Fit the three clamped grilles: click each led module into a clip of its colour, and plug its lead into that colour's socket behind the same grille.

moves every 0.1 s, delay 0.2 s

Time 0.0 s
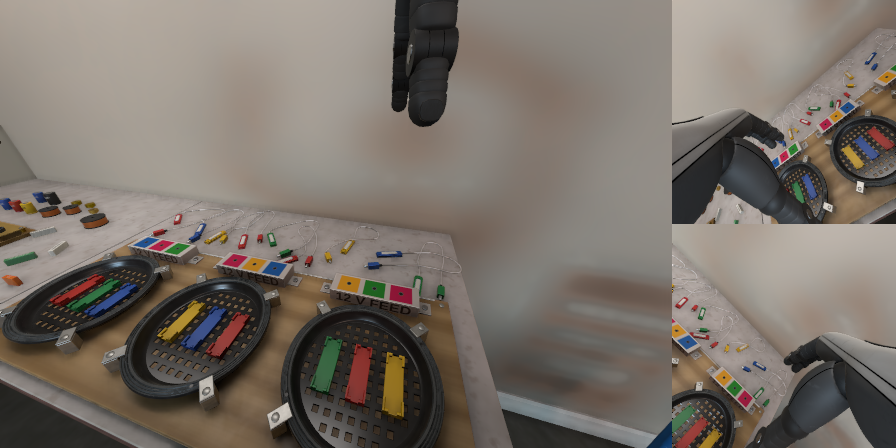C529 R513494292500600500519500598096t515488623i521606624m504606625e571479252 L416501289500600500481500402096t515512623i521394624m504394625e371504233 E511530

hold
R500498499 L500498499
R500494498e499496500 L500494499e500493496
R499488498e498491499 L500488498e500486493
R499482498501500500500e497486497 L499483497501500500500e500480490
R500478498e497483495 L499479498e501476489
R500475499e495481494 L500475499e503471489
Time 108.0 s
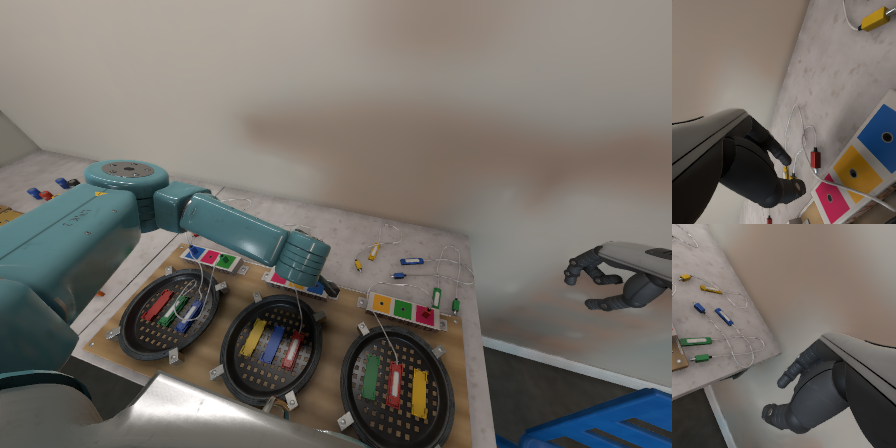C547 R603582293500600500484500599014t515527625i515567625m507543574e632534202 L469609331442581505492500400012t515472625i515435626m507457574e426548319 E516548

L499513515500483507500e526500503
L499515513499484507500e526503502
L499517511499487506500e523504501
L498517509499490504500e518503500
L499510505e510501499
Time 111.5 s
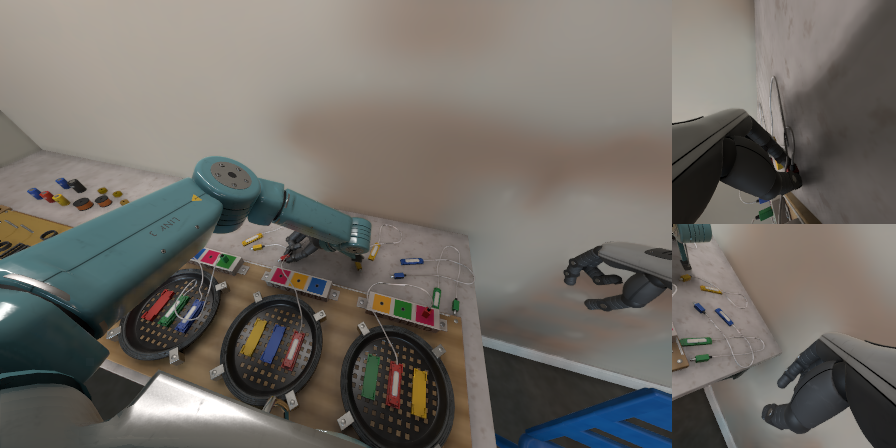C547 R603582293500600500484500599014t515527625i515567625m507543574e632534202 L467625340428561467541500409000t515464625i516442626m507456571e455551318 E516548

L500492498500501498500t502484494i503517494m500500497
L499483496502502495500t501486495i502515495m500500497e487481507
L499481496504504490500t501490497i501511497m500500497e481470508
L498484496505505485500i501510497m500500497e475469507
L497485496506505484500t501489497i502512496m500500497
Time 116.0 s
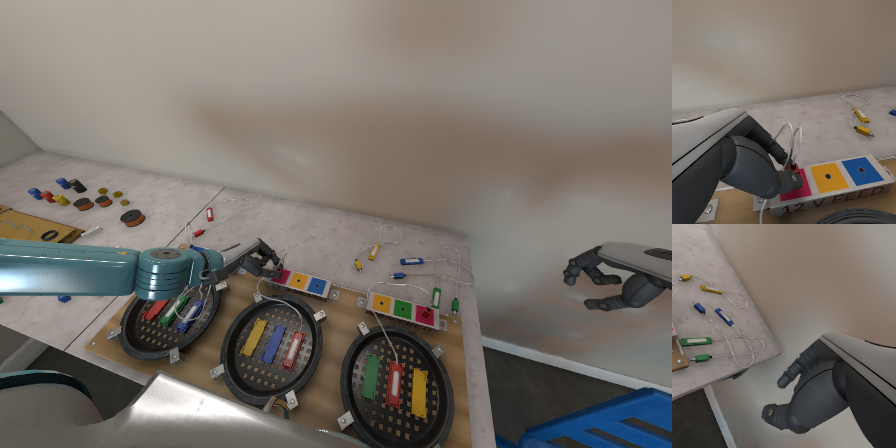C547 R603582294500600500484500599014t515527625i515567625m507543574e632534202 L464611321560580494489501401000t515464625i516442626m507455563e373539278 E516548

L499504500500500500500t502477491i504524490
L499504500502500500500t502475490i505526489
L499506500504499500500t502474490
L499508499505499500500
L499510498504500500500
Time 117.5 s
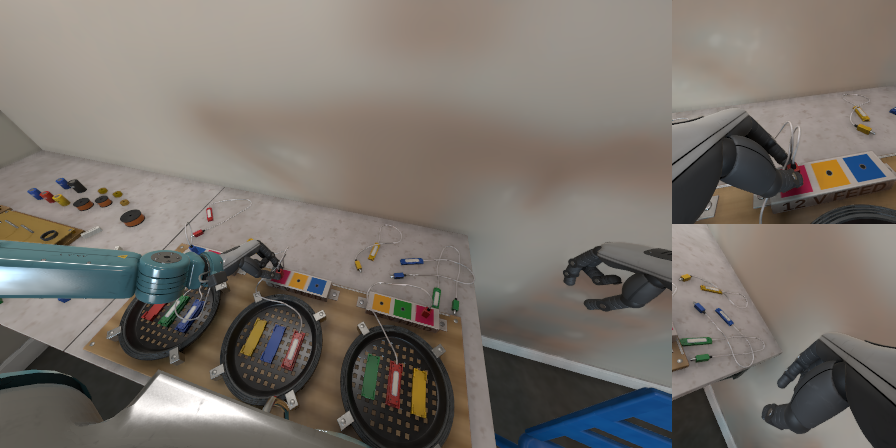C547 R603582293500600500484500599014t515527625i515567625m507543574e632534201 L464613320560580493489500401001t516464624i516441626m507456566e373539278 E516548

L499500500t499511500i499491500
Lt499505500i499496500m500500502
Lt500501500i500499500m500500502
hold
L499498500
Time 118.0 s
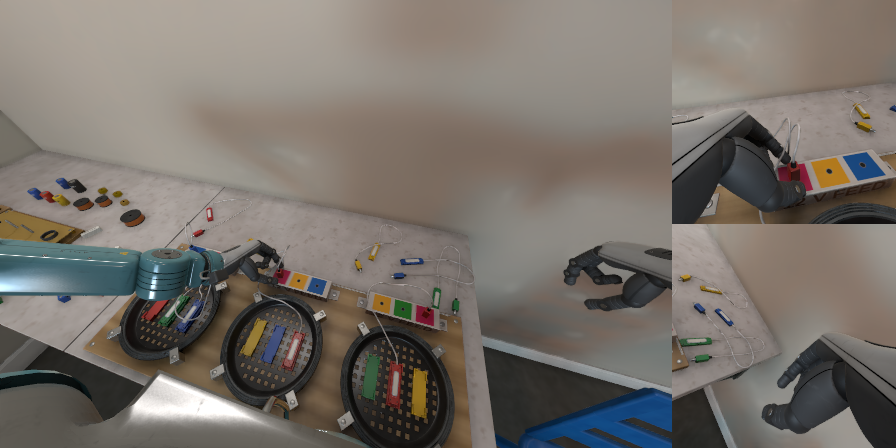C547 R603582293500600500484500599014t515527625i515567625m507543574e632534202 L464613320560580493489499401014t515474624i515432625m506456574e373539278 E516548

L494490501
L490482501500502501500
L490482501500508502500
L493485503501514503500
L495486505502517504500
L496486504502517504500
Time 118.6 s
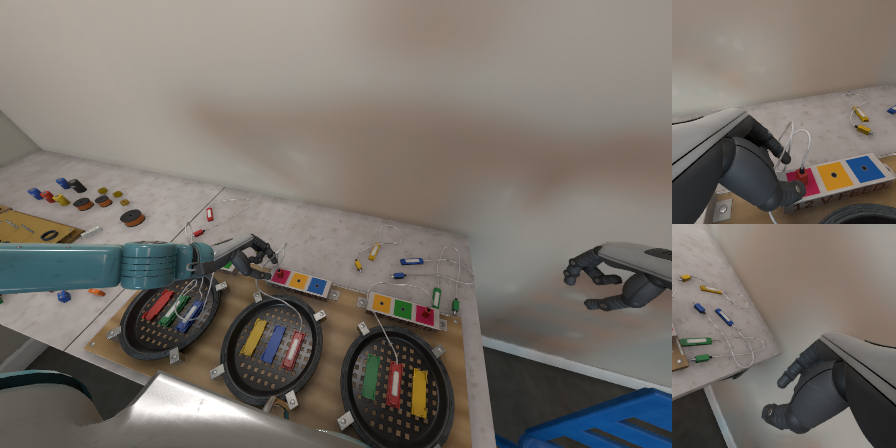C547 R603582294500600500484500599014t515527625i515567625m507543574e632534202 L460606321556582487478499402014t515474624i515432625m506456574e370536271 E516548

L496487504502517504500
L496487506502518505500
L496489509502519505500
L495492512502520504500t500499500i500501500
L494495513503520504500t501493499i501507499m500500499
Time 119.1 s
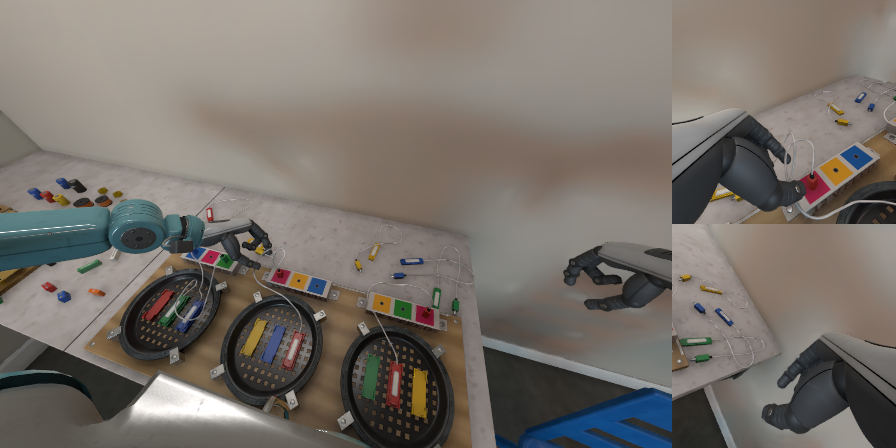C547 R603582293500600500484500599014t515527625i515567625m507543574e632534202 L457599324542587474448500414014t515474624i515432625m506456574e370535272 E516548

L494497514504519504500t501487497i501512497m500500497
L494498514504519503500t500501500i500499500m500500501
L494498514504519503500m500500501
L493499514504519503500t499508502m500500502
L493500514504519503500i499497501
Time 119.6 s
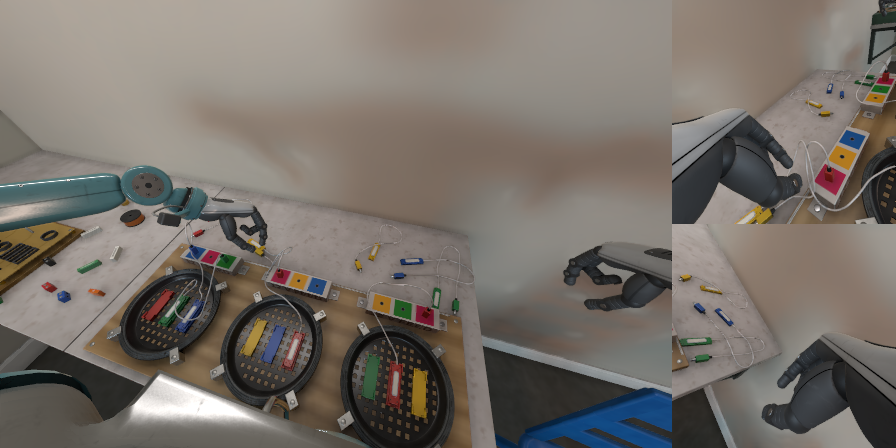C547 R603582293500600500484500599014t515527625i515567625m507543574e632534202 L453597331528591468424500435005t516467623i516438624m506457573e374535282 E516548

L493500513505519503500
L493500513505519503500
L494500511504514502500
L497500505502507501500
hold
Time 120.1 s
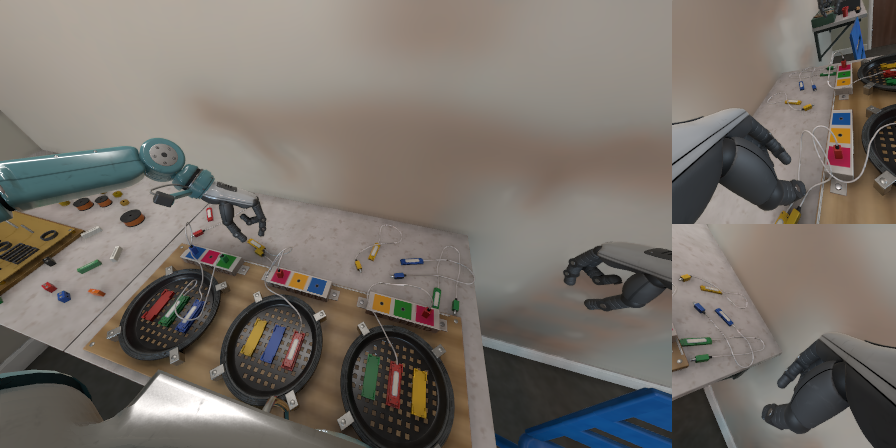C547 R603582293500600500484500599014t515527625i515567625m507543574e632534202 L449597338512594469406500466014t515474624i515433626m506456574e380536291 E516548

hold
hold
L498491500505501502500
L496482499511502503500
L495477499515503504500
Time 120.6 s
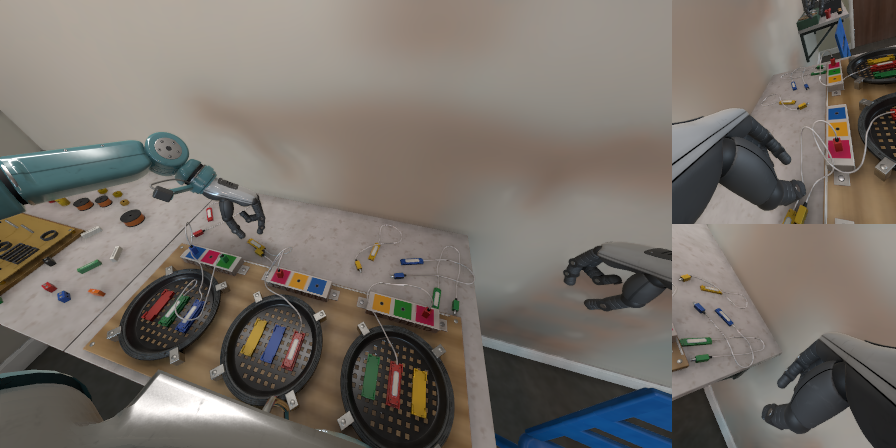C548 R603582293500600500484500599014t515527625i515567625m507543574e632534201 L448594339508596474405500470014t515474624i515433626m506456574e380535290 E516548

L495476499515503504500
L495477499514503504500
L496480498513503504500
L498488499508502502500
L499496500
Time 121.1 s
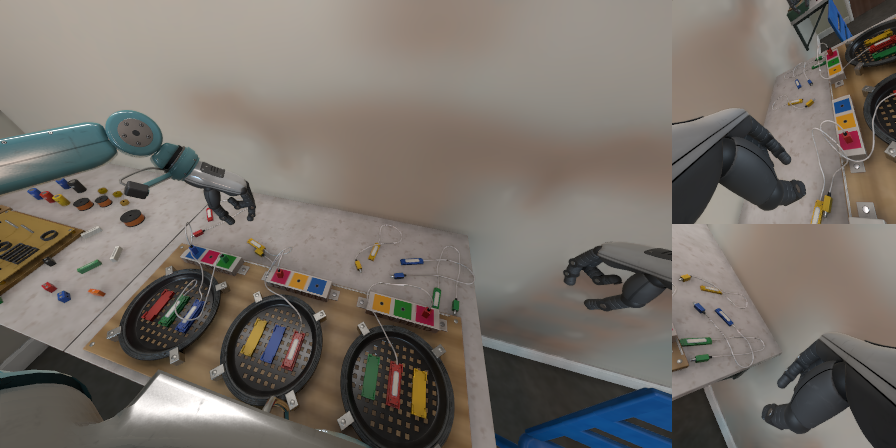C547 R603582293500600500484500599014t515527625i515567625m507543574e632534202 L445583339501600498403500475014t515474624i515433626m506456574e375532282 E516548

hold
hold
hold
B500505500
B499515500
B498525500
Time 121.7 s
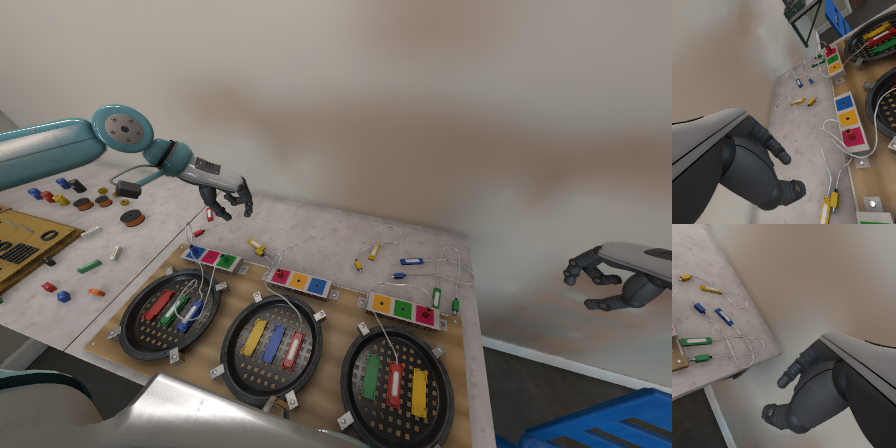C547 R603582294499600500484500599014t515527625i515567625m507543574e631534202 L444582339500600500403500475014t515474624i515433626m506456574e374532282 E516548

B497535500
B497543500
B497550500
B496556500
B496561500
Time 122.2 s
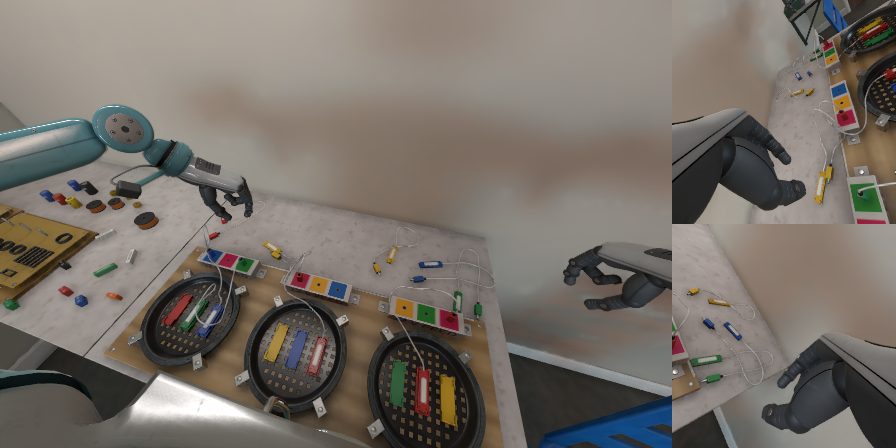C547 R603582294499600500484500599014t515527625i515567625m507543574e628534202 L445582339500600500403500475014t515474624i515433626m506456574e371532282 E516548

B496564500
B495565500
B495564500
B496562500
B496559500
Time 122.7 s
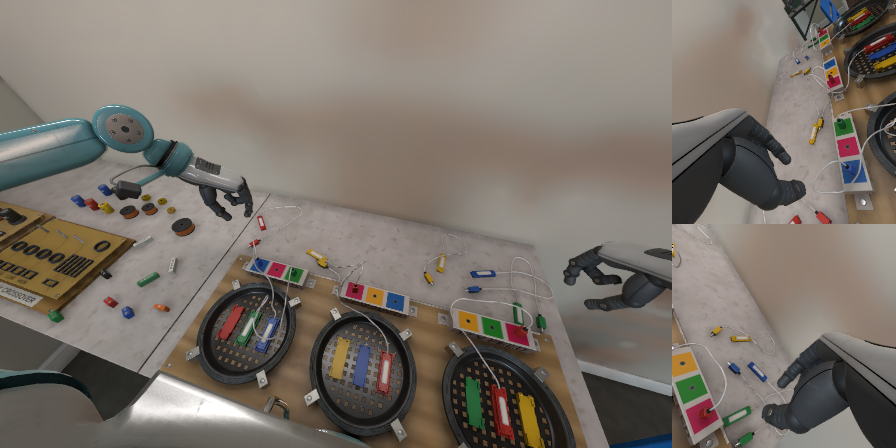C547 R603582293500600500484500599014t515527625i515567625m507543574e632534202 L445582339500600500403500475014t515474624i515433626m506456574e374532282 E516548

B496554500
B497548500
B497540500
B498531500
B499522500
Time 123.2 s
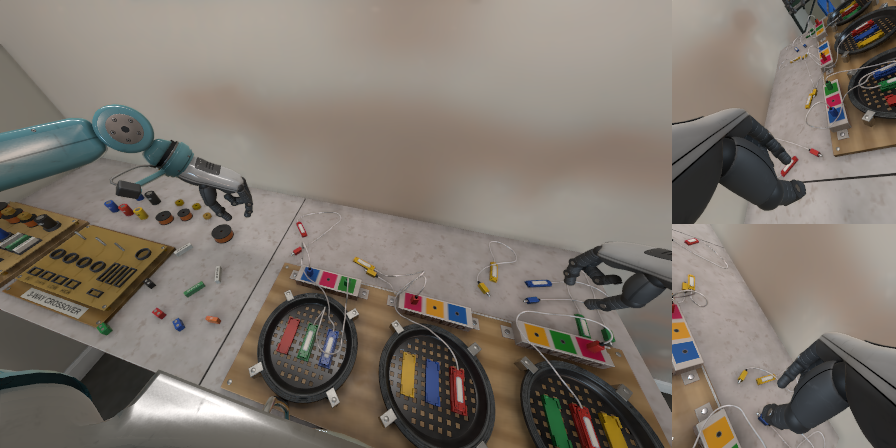C547 R603582293500600500484500599014t515527625i515567625m507543574e630534202 L445583339501600500403501475014t515474624i515433626m506456574e373532282 E516548

B499512500
hold
hold
hold
hold
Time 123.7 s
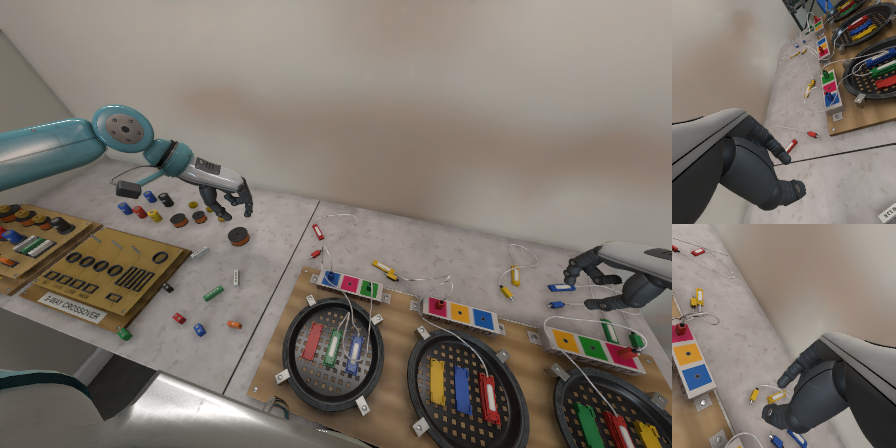C547 R603582293500600500484500599014t515527625i515567625m507543574e632534202 L445582339500600500403500475014t515474624i515433626m506456574e375532282 E516548

hold
hold
hold
R491502505500503500500
R480504510500505500500
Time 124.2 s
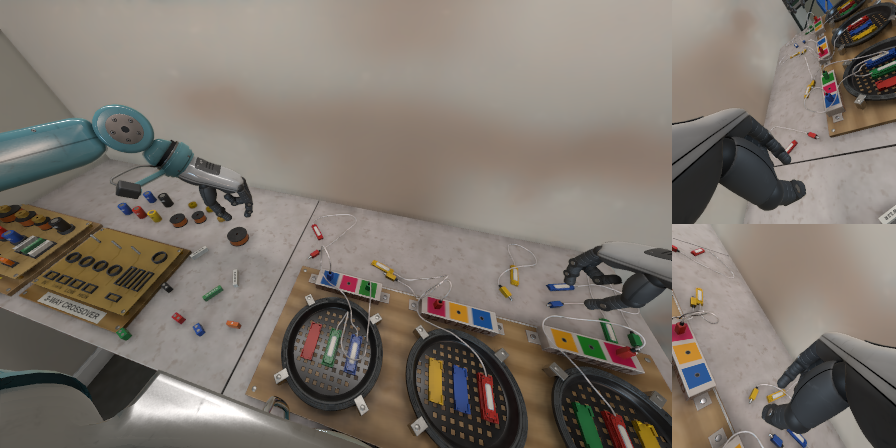C547 R603582293500600500484500599014t515527625i515567625m507543574e632534202 L445582339500600500403500475014t515474624i515433626m506456574e374532282 E516548

R471507516500507500500
R465508519500510500500
R459509521500511500500
R457509523501512500500
R456509524501512500500
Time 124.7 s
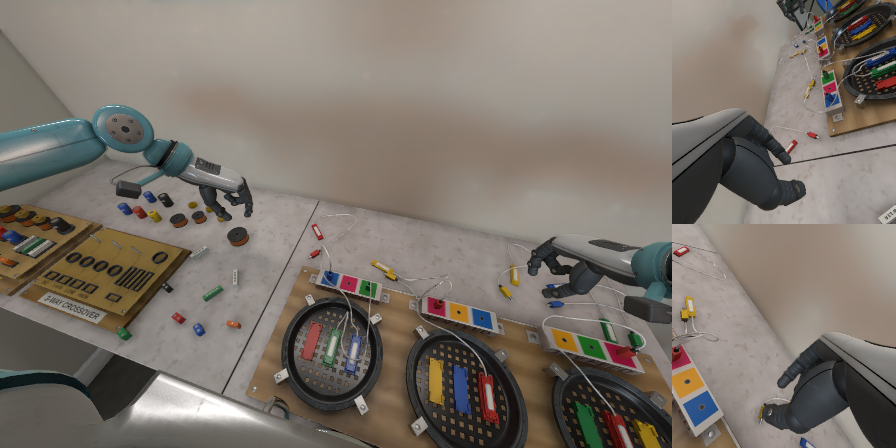C547 R587586302499600500499500600014t515527625i515567625m507543574e631545219 L445582339500600500403500475014t515474624i515433626m506456574e374532282 E516548

R456509523500512500500
R457509523500512500500e472521557
R457510523500512499500
R457510523500511499500
R456510522500511500500
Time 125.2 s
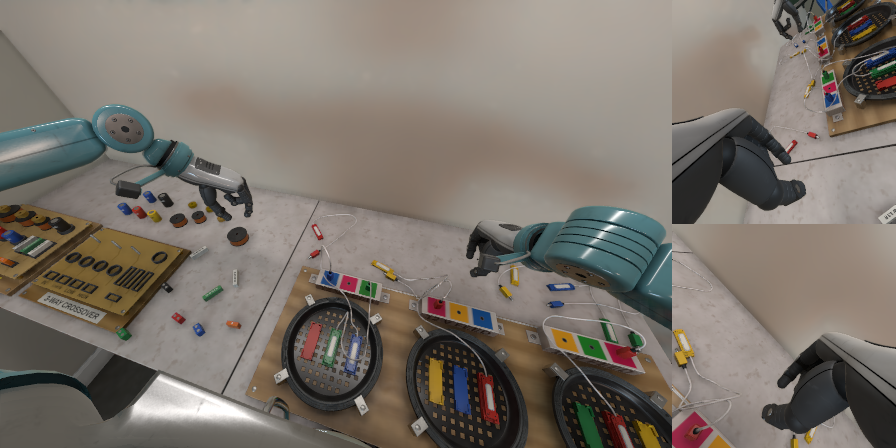C547 R562591316500600500524500597014t515527625i515567625m507543574e618558250 L445582339500600500403500475014t515474624i515433626m506456574e374532282 E516548

R457513522500512500500
R459518521500512500500
R462525519501511500500e458512524
R467531517501511500500e461513517
R474536513501511500500e466516510
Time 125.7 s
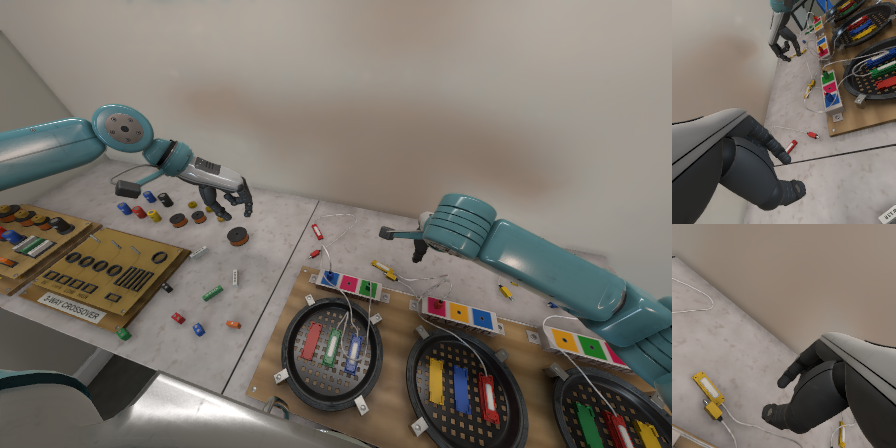C547 R542600326500600500543500590014t515527625i515567625m507543574e594567270 L445582339500600500403500475014t515474624i515433626m506456574e374532282 E516548

R481538510500510500500e471517504
R487533507500507500500e479514500
R491525504501504500500e487510499
R496514502
hold
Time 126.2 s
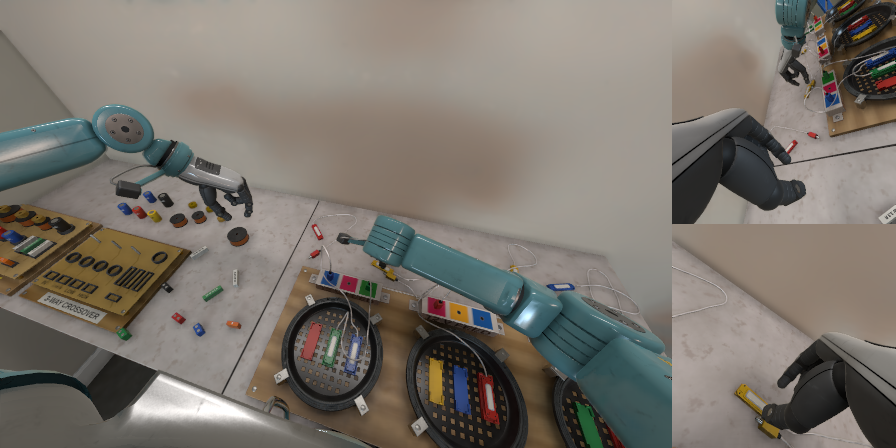C547 R532618331501600500556500583014t515527625i515567625m507543574e580574273 L445582339500600500403500475014t515474624i515433626m506456574e374532282 E516548

R500500500500500501500
hold
R500501500
R500506501500501500500
R500511501
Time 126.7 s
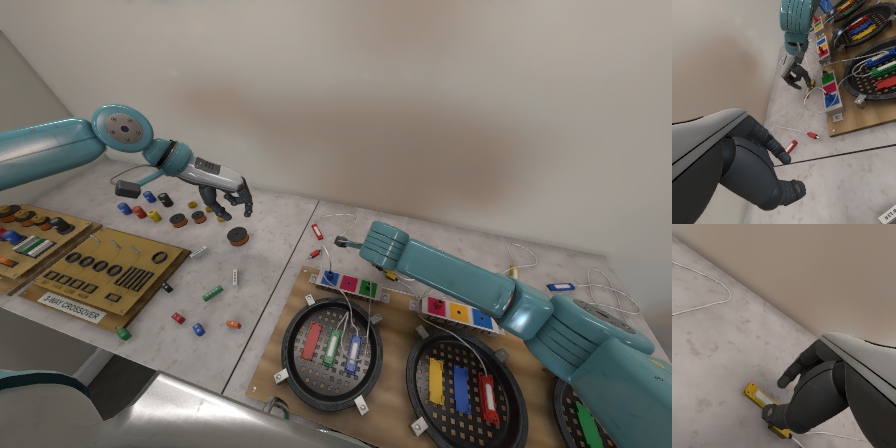C547 R531619332500600500557500583014t515527625i515567625m507543574e580574272 L445582339500600500403500475014t515474624i515433626m506456574e374532282 E516548

R499513501
R499512500
R500508500
Rt500503500i500499501
Rt500505500i500497501
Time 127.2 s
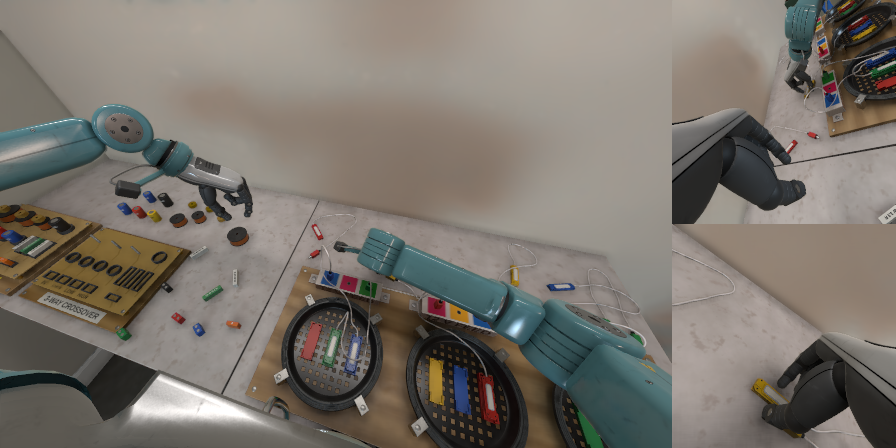C547 R531624332500600500557500582014t515527625i515568625m507543574e579576271 L445582339500600500403500475014t515474624i515433626m506456574e374532282 E516548

Rt500506500i500496500
Rt500505500i501494500
Rt500505500i501493500
Rt500505500
Rt500503500i501493500
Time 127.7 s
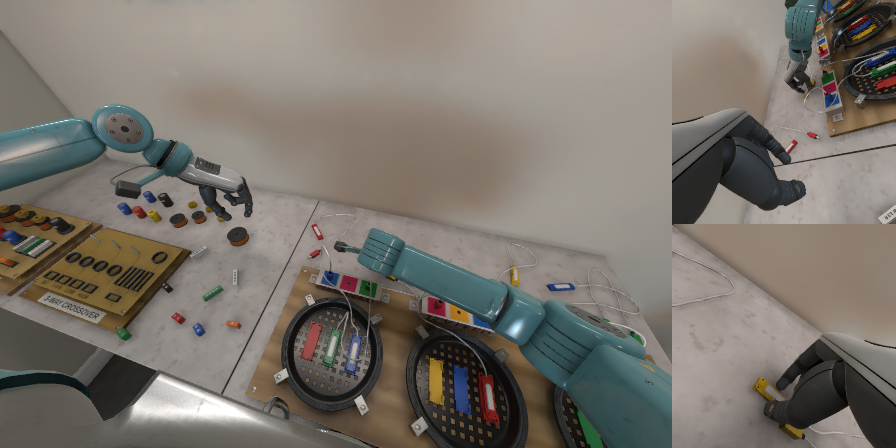C547 R531624332500600501557500582005t515533625i515563626m507543574e579576271 L445582339500600500403500475014t515474624i515433626m506456574e374532282 E516548

Rt500504498i500494498
Rt500508497i501491497m500500498
Rt501512496i502488495m500500497
Rm500500497
R499500498i502488496m500500497
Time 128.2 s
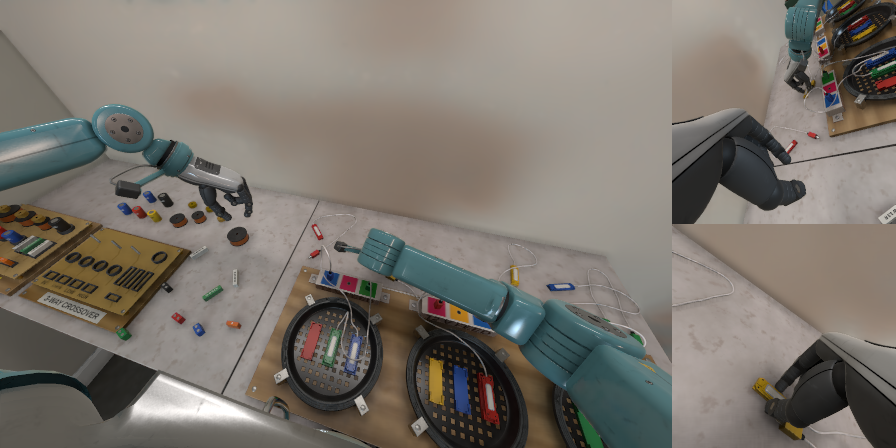C547 R531624332500600501557499582003t515534624i515561626m507543572e579576271 L445582339500600500403500475014t515474624i515433626m506456574e374532282 E516548

R499489499m500500497
R500477500499498500500t502512496m500500497
R500469500499491500500
R501468500499484501500m500500497e518482504
R501469498500482501500e521481502
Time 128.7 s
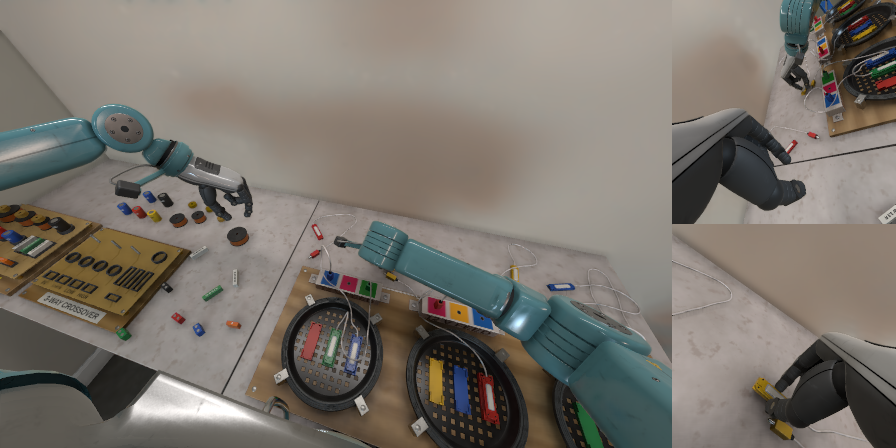C547 R531616332500600500553500585003t515534624i516561626m507543568e581573273 L445582339500600500403500475014t515474624i515433626m506456574e374532282 E516548

R501469495500481500500
R502471490500481500500m500500497
R504473485500481500500
R505479479499481500500
R506484475499482500500m500501499
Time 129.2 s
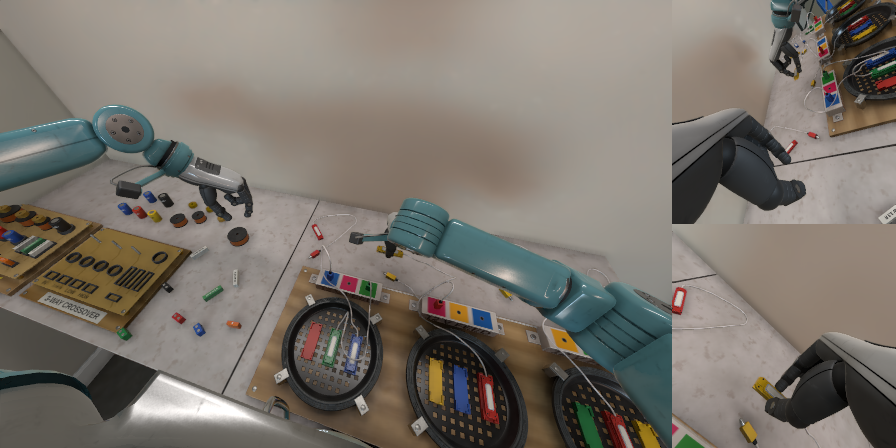C547 R533599327500600500516500599003t515534624i516561626m507544564e593565272 L445583339500600500403500475014t515474624i515433626m506456574e374532282 E516548

R507491472500482500500
R507496471500481500500
R507499470499481500500e526494479
R507500469499482500500e526493478
R507501469500481500500
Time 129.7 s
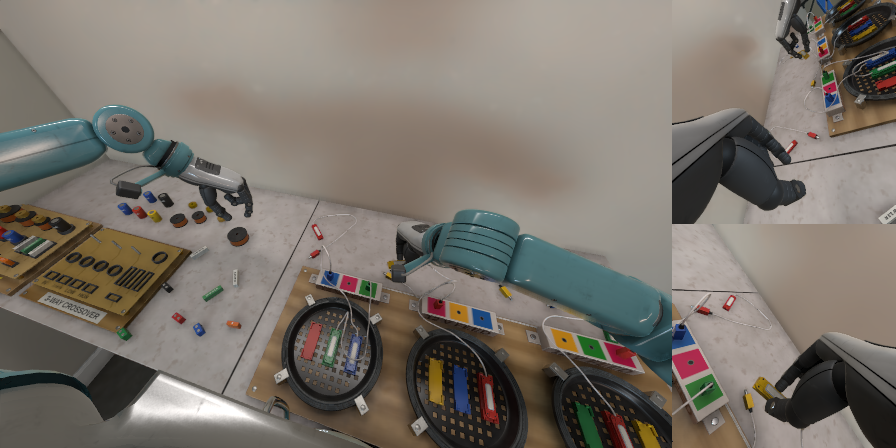C547 R536595311500600500481500598004t515534624i516561626m507545563e606563262 L445583339500600500403500475014t515474624i515433626m506456574e374532282 E516548

R507501470500481500500
R507500471499482500500
R507501472499482500500
R508501478499481500500
R509501484500481500500
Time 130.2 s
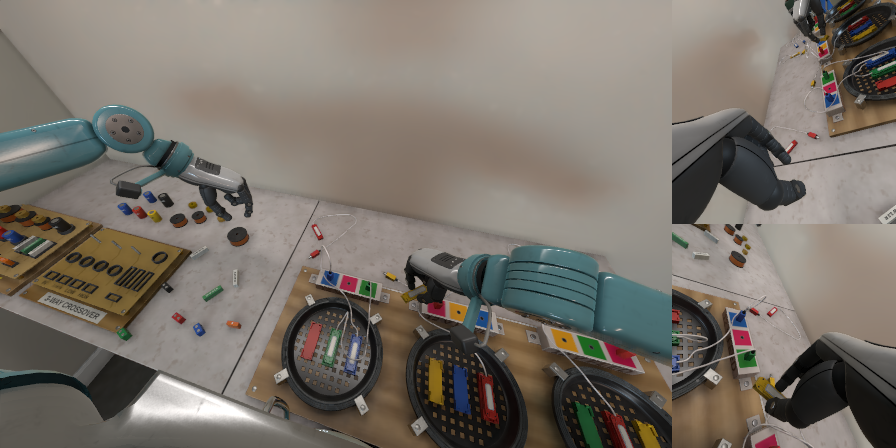C547 R540595296501600500452501588004t515534624i516561626m507545563e618559249 L445583339500600500403500475014t515474624i515433626m506456574e374532282 E516548

R510501486500481500500
R510503485499481500500
R510507482499481500500
R511511479500481500500
R509516477500481500500
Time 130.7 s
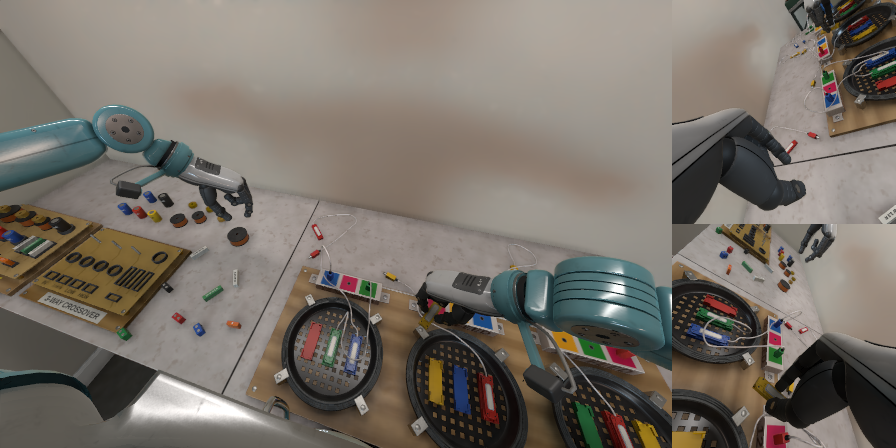C547 R545597287501600500424501565004t515534624i516561626m507545563e626554237 L445583339500600500403500475014t515474624i515433626m506456574e374532282 E516548

R506521475500481500500
R503525472500481500500
R500527470500482500500
R498527472500487500500
R496525475499492500500
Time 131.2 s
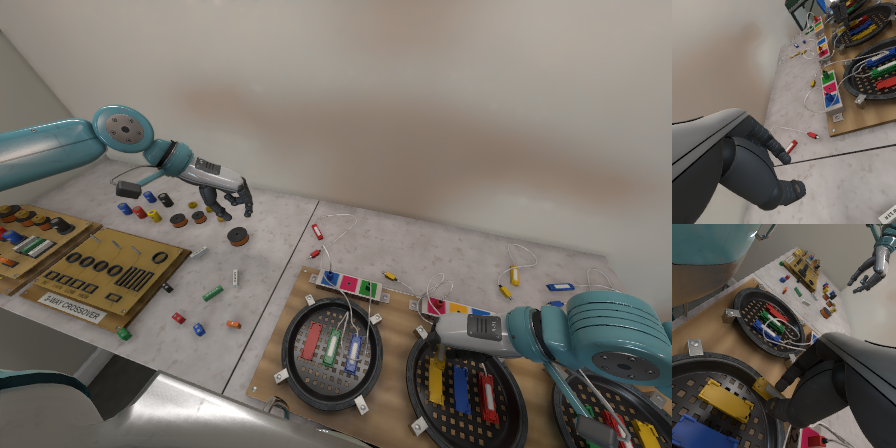C547 R547608273501600501406500535004t515534624i516561626m507545563e629554226 L445583339500600500403500475014t515474624i515433626m506456574e374532282 E516548

R497515485499496500500
R499505495
hold
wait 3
R500500501
hold
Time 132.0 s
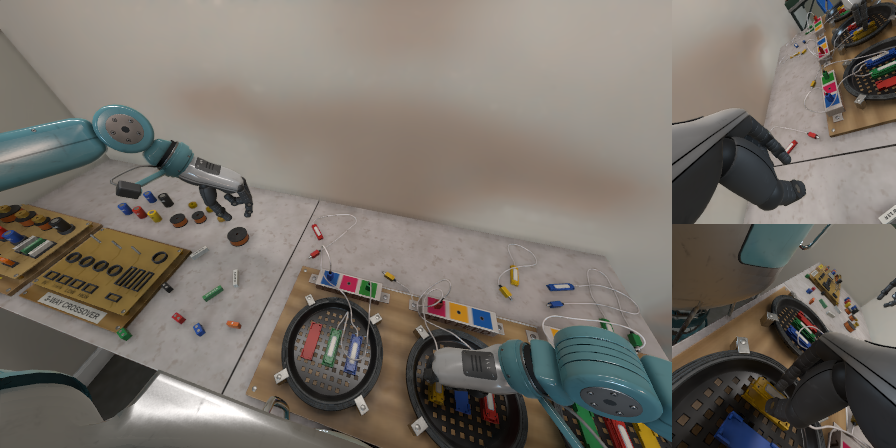C547 R546615267500600500404501528004t515534624i516561626m507545563e628556223 L445583339500600500403500475014t515474624i515433626m506456574e374532282 E516548

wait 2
R501503501500499500500
R502506501500498500500
R502507501500498500500
R501506500
R500505500
R500504500
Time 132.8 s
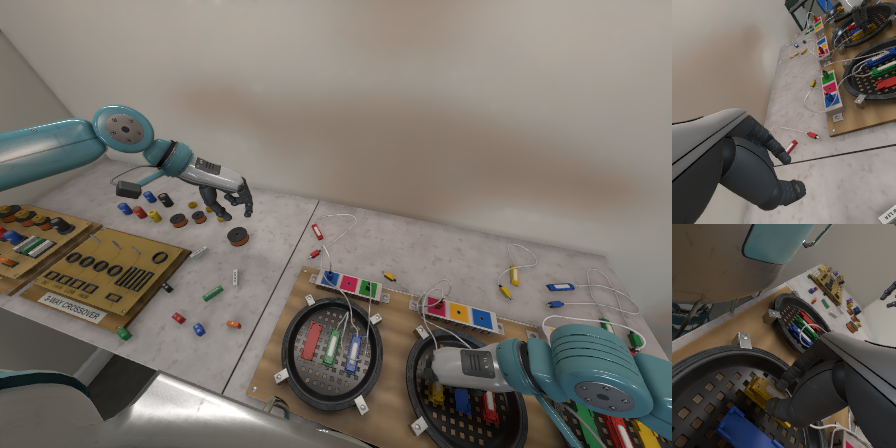C547 R547618267500600500403501526004t515534624i516561626m507545563e628557223 L445583339500600500403500475014t515474624i515433626m506456574e374532282 E516548

R500503500
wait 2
R500503500t501520493i503480493
R500504500t503531487i506470486m499500501
R501507499t504534484i507467483m499500500
R501510499500500499500
